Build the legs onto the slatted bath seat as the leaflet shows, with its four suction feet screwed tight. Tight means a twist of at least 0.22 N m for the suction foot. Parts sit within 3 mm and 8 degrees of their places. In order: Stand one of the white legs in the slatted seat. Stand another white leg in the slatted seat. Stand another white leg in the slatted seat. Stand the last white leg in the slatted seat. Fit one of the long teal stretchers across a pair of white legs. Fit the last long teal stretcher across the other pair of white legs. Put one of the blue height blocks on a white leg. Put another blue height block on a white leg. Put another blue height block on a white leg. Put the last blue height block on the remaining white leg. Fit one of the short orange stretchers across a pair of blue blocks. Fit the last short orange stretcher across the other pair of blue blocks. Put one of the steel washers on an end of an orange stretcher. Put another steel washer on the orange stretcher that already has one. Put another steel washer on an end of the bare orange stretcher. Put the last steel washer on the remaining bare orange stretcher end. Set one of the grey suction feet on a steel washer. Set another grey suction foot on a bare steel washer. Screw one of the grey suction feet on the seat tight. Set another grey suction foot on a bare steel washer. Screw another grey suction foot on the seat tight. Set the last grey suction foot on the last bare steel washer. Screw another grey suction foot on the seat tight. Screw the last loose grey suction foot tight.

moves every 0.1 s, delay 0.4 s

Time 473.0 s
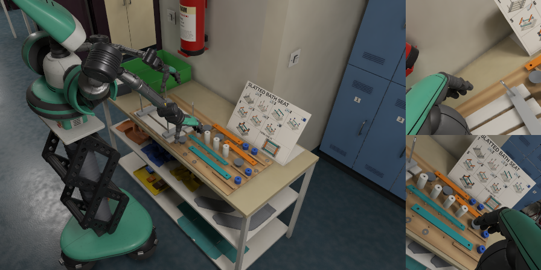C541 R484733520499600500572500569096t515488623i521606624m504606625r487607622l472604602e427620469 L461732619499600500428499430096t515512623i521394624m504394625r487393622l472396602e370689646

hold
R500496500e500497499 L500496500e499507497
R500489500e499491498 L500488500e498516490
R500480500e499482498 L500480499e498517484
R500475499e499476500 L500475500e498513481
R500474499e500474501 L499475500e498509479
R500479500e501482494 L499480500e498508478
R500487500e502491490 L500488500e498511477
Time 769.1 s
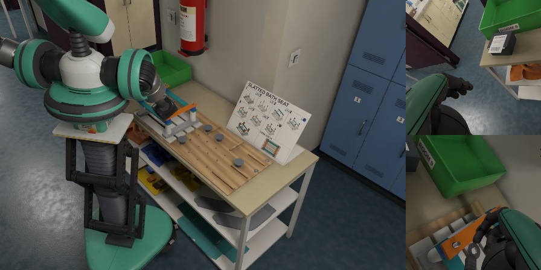C541 R415759646501600498534501594009t518529607i518564608m507544567r490541559l478541553e459723555 L310724625499600499483499401096t515512623i521394624m504394625r487393622l472396602e271626543

R500500500
R500501501501500500500
R501502501500500499500
R502502501
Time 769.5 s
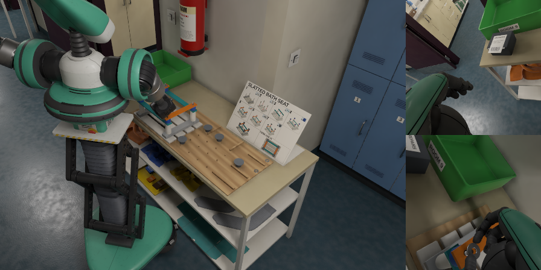C541 R412763648499600498531502595009t518529607i518564608m507544567r490541559l478541553e457722557 L310724625499600499483499402096t515512623i521394624m504394625r487393622l472396602e271626543

R501501501500500499500
hold
hold
hold
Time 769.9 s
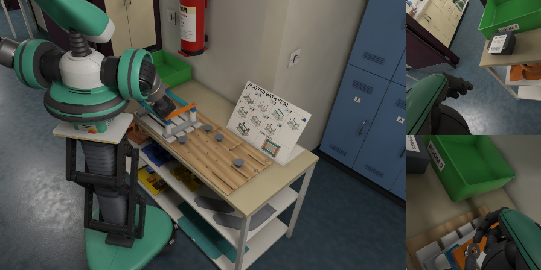C541 R413764648500600498531501595009t518529607i518564608m507544567r490541559l478541553e457722557 L310724625499600499483499402096t515512623i521394624m504394625r487393622l472396602e271626543

R500502499499500499500
R499505498498500499500
R499507499
R500508500
R500509500
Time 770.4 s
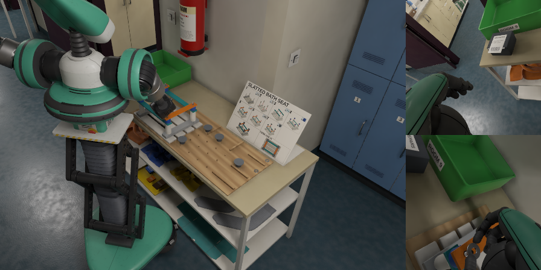C541 R413765648501600498531501595009t518529607i518564608m507544567r490541559l478541553e457722557 L310724625499600499483499402096t515512623i521394624m504394625r487393622l472396602e271626543

R500508499
R500505499
hold
R500500500
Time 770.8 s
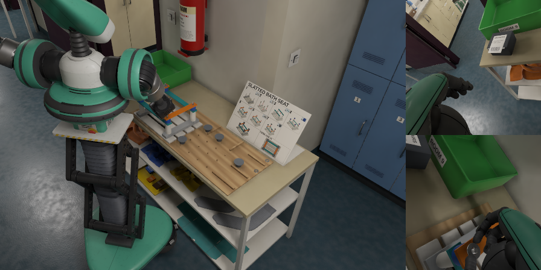C541 R413767648502600497531503595009t518529607i518564608m507544567r490541559l478541553e456722557 L310724625499600499483499402096t515512623i521394624m504394625r487393622l472396602e271626543

hold
Rt500502499i500497499
Rt500501500i500499500
Rt500499500i500501500
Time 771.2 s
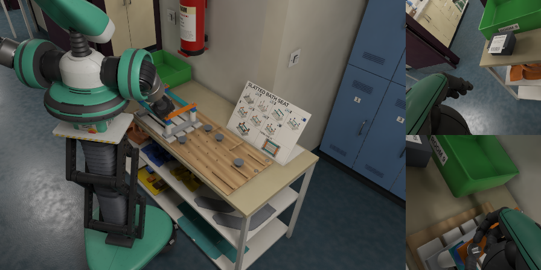C541 R413769648502600497531502595009t517529607i518564608m507544567r490541559l478541553e456723557 L310724625499600499483499402096t515512623i521394624m504394625r487393622l472396602e271626543

Rt500498500i500502500
Rt500497500i500503500
Rt500497500i500503500
Rt500496500i500504500
Ri499504500
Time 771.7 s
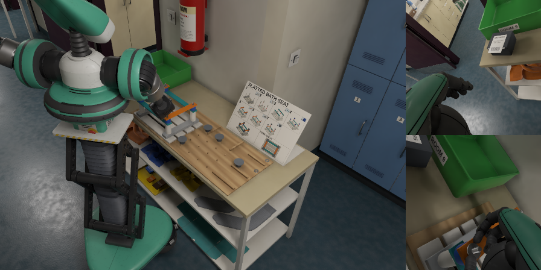C541 R413769648502600497531502595011t517528607i518564608m507544567r490541559l478541553e456723557 L310724625499600499483499402096t515512623i521394624m504394625r487393622l472396602e271626543

Ri499504500
hold
hold
hold
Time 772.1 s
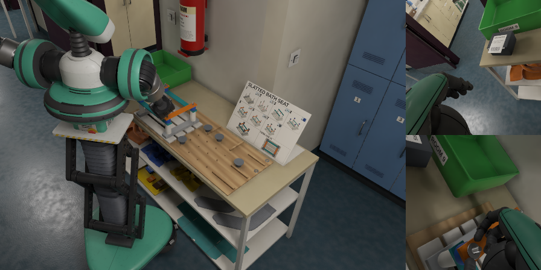C541 R413769648502600497531502595016t517525607i518568607m507544567r490541559l478541553e456723557 L310724625499600499483499402096t515512623i521394624m504394625r487393622l472396602e271626543

R500498500i500500501
R500488500
R501474500i500499500m500500502r500500501l500500501
R504459498t499501500m500500504r500499504l500499503
R510452493500501500500t500499500i500500499m500500506l500499504
R524462484500505500500t500499500i500501500r500499504l501499504e520499495
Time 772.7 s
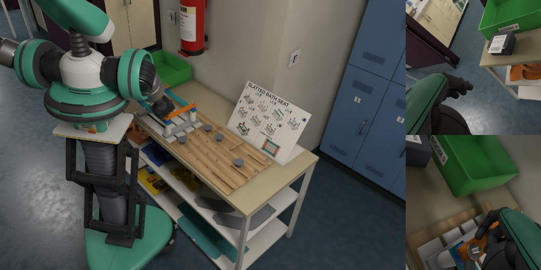C541 R413769648502600497531502595019t517524607i517571607m507544567r490541559l478541553e456723557 L310724625499600499483499402096t515512623i521394624m504394625r487393622l472396602e271626543

R537480475500508500500t500499500m500500503r500500502
R546499468499510500500r500500502
R548509467499510500500m500500501r500500502l500500501
R549515467500510499500l500500501
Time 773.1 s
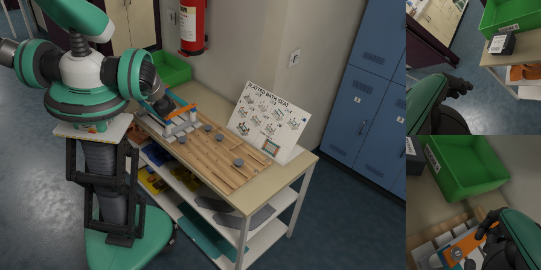C541 R415752646502600498532502595019t517523607i517570607m507544572r490540563l478539557e461721557 L310724625499600499483499402096t515512623i521394624m504394625r487393622l472396602e271626543

R549516467500509499500
R548516467500509500500e532495459
R547516467500509500500e531491460
R548516467500509499500
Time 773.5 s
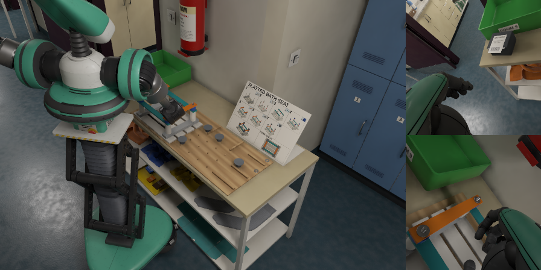C541 R431751635501600498543502590019t517523607i517571608m507544573r490540565l479539559e470724547 L311724625499600499483499402096t515512623i521394624m504394625r487393622l472396602e271626543

R548516467499510499500
R548515468500510500500
R548515468500509500500
R548515467500509500500
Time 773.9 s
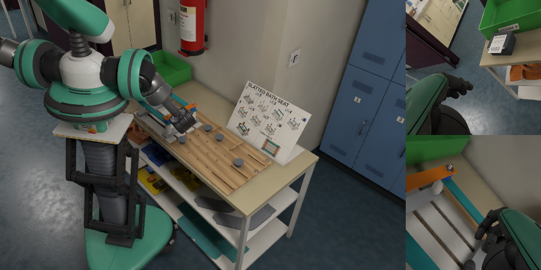C541 R450757621501600498554501584020t517523607i517571608m507544574r490540566l479539559e483722530 L310724625499600499483499402096t515512623i521394624m504394625r487393622l472396602e271626543

R548515467500509499500e522471467
R548515467500509499500e521469470
R548515468500509499500e518468473
R547515467500510500500
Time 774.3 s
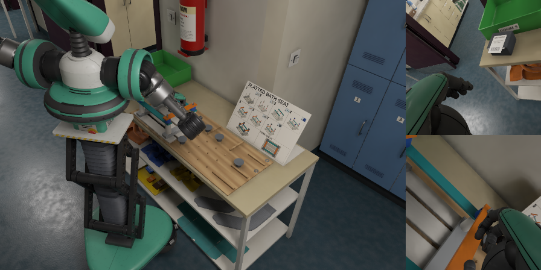C541 R472765606501600498566501575020t517523607i517571608m507544574r490540566l479539559e495713509 L310724625499600499483499402096t515512623i521394624m504394625r487393622l472396602e271626543

R548514467500510500500
R547515467500509500500
R548515467500509499500
R547515467500509499500e499484481
